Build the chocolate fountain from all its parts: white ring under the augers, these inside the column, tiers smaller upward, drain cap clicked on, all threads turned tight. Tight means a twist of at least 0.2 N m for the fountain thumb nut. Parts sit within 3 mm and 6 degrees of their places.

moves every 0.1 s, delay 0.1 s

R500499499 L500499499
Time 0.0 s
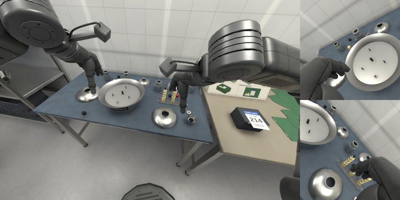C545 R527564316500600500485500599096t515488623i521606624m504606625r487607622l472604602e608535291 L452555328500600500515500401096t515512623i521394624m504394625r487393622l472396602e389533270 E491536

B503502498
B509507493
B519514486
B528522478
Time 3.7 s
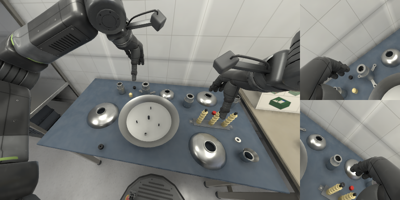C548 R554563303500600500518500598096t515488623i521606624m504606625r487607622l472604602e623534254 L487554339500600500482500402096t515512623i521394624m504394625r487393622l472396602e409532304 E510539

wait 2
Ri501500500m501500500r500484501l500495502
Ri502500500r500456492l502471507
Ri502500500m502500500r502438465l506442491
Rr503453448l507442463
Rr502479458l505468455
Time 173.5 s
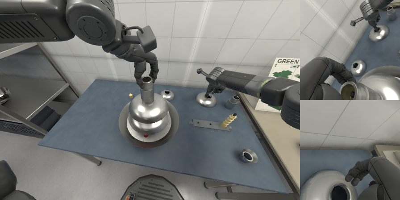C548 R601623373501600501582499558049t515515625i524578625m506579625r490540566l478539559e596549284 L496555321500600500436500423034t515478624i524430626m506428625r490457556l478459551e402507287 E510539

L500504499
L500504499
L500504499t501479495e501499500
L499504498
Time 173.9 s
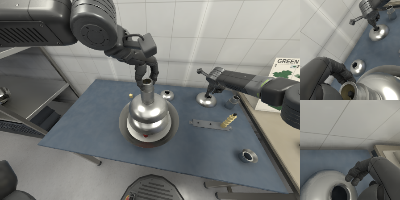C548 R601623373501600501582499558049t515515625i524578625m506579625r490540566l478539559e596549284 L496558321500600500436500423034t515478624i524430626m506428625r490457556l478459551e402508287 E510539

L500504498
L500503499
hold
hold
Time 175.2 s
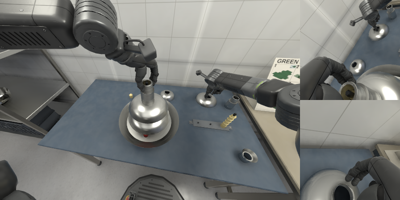C548 R601626374502600501582498558049t515515625i524578625m506579625r490540566l478539559e594551285 L496559321500600500436500423034t515478624i523430626m506429625r490457556l478459551e402508287 E510539

R499504499
R500504499
R500504499
R500503499
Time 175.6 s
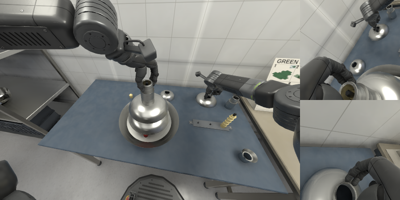C548 R601628374502600501582498558049t515515625i524578625m506579625r490540566l478539559e594552286 L496559321500600500436500423034t515478624i523430626m506429625r490457556l478459551e402508287 E510539

R500502499
hold
hold
Rt501501500 L500499499
hold
hold
Rt501502500m500501501
Rt501502499 L500498499
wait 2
Rt501502500m500502501
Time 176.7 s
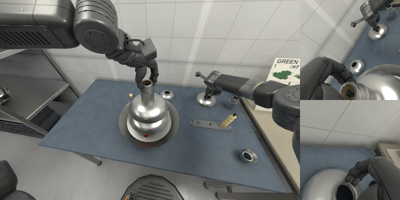C548 R602628374502600501582498558049t515514624i524578625m506578625r490540566l478539559e594552286 L496559321500600500436500423034t515478624i523430626m506429625r490457556l478459551e403508288 E510539

Ri500499500m500500501 L500499499t501480495i499510497m500511496
Rt500501501i500495500m500496501 Lt500491498i499504499m500505498
Rm500495500 Lt500501500i500499500m500499500
Ri500495500m500495500 Lt500501500i500499500
Rt500501500i500499500m500494500 Lt500501500i500498500m500498500
Rt500502500i500499500m500499500 Lt500502500i500498500m500498500
Rt501511499i499495499m500496499r500500499l501500499 Lt500504500i500496500m500496500
Rt501518497i499491498m500493498r500500497l501500497 Lt500505500i500494500m500496500r500502504l500500503
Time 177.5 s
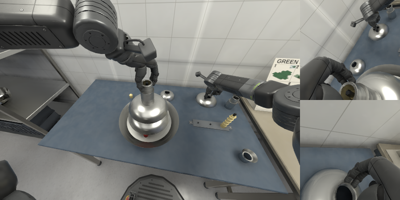C548 R602628374502600502582497558046t515514625i524574626m506574626r490540566l478539559e594552286 L496559321500600500436500423039t514481624i524427626m506426625r490457556l478459551e403508287 E510539

Rt502522496i499489498m500491497 Lt500503500i500496500r500501504l500501503
Rm500490497r500500497 Lr500502507l501502506
Rt502522496i499488498m500489497r500500497l500500498 Ll500501504
R497493498l501500498 L500491499r500500504l500500503
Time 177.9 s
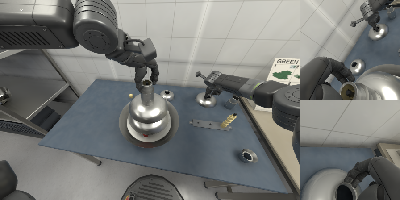C548 R602628374501600501582498558043t515516624i524574625m506574625r490540563l479539557e594552286 L496559321500600500436500423048t514485624i524422626m506422625r490459560l478460554e403508287 E510539

R494479496500499500500r500500497l501501498 L500479500r500500502l500500502
R484463491500495500500r500500497l500501498 L498472502500501500500t501499500r500500502
R472452484501491500500 L494472506500502500500
R461451479500489500500r500501498l500500498e512462486 L488484517500505500500r500500502l501500501
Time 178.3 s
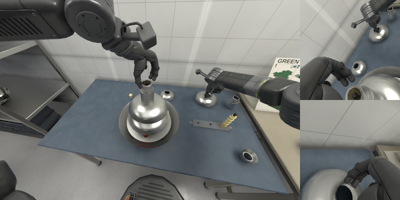C548 R599622372501600501580499560043t515516624i524573626m506573625r490540560l479540554e596547283 L496553321500600500436500423048t515485624i524422626m506422625r490459564l478460558e402506286 E510539

R456450477500488500500e507461487 L482499530500507500500
R455452477499487500500r500501498l500501498 L478519538500508500500
R454451477499487500500 L477534540500509500500l500501501e488527510
R455451476499487500500 L478544538500509500500
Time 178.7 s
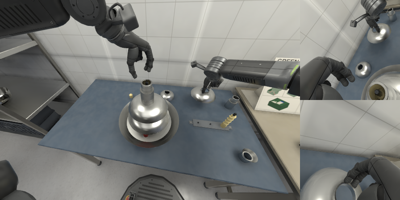C548 R582602364501600502569498572043t515516624i524573626m506573625r490541558l479541552e601532278 L490551332500600500429500429047t515484624i524422626m506422625r490459566l479460559e399512288 E510539

R454450475500487501500r499502499 L478549537501509500500
R454450475500487501500e495471489 L478551537501509500500
R455451476500487500500 L478550537501509500500
R454449476499487500500 L479551538500509500500
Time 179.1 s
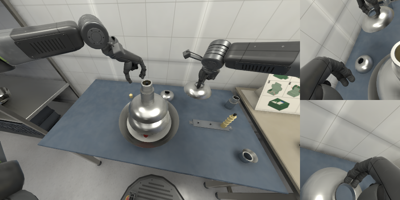C548 R564584355501600502556498583043t515516624i524573626m506573625r490542556l478541551e601520273 L482570348500600500421500439047t515484624i524422626m506422625r490459566l478461560e395525293 E510539

R455451476499487500500 L479551538500509500500e504532514
R455451476500487500500e486477493 L479551538501509500500e509530514
R455452476500487500500e484477494 L479550537501509500500e511531515
R455449476500487501500e482476494 L479550538501509500500e516534517
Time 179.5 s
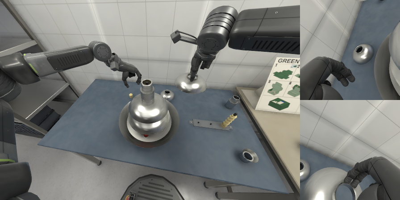C548 R546564346501600502540498592043t515516624i524573626m506573625r490542556l478541551e596510269 L473591363500600499414499449047t515484624i524422626m506422625r490459566l478461560e397537298 E510539

R455451476499487501500e481479495 L479550537501509500500e522537518
R455454476500487500500e479481496 L480549536501509500500e527537518
R456460475500487500500e478483497 L482545533501508500500e532535518
R451471473500485500500e477486499 L486539525501506500500
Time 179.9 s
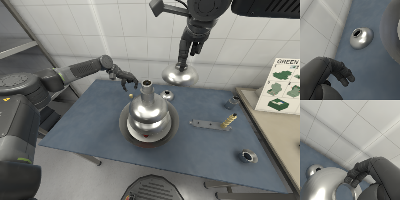C548 R528546337501600502523498597043t515516624i524573626m506573625r490542556l478541551e589501267 L465612379500600499408500460047t515484624i524422626m506422625r490459566l478461560e405552305 E510539

R446484470500484501500e476490503 L492530514
R446495470500484501500e476494506 L496517505501502501500
R452501473500486500500e478497506 L499506501501501501500
R465509480500490500500e483500507 L501499500
